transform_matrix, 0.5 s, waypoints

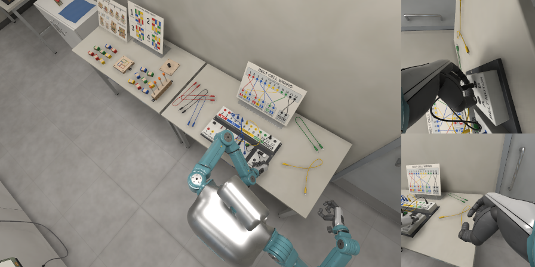R 378 -322 1062, 6 70 -71, 100 -8 1, 9, tips 18 30 106, 18 64 108, 7 43 74. L 444 78 874, 53 53 -66, -71 70 0, 7, tips 17 -32 106, 18 -62 108, 6 -45 63. Base. Camera -9 -46 2387, 23 34 -91, 63 -77 -13
right matrix: 0.054 0.997 0.062 0.378 0.706 -0.082 0.703 -0.322 0.706 0.006 -0.708 1.062; gripper: 0.009; thumb: 0.018 0.030 0.106; index: 0.018 0.064 0.108; middle: 0.007 0.043 0.074
left matrix: -0.462 -0.714 0.527 0.444 -0.474 0.701 0.533 0.078 -0.750 -0.003 -0.662 0.874; gripper: 0.007; thumb: 0.017 -0.032 0.106; index: 0.018 -0.062 0.108; middle: 0.006 -0.045 0.063
base: 0.000 0.000 0.000

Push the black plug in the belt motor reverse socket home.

right matrix: 0.053 0.997 0.063 0.378 0.706 -0.082 0.704 -0.322 0.707 0.007 -0.708 1.062; thumb: 0.018 0.030 0.107
left matrix: -0.385 -0.710 0.590 0.447 -0.398 0.704 0.587 0.078 -0.833 -0.009 -0.554 0.898; index: 0.018 -0.063 0.107; middle: 0.006 -0.043 0.072
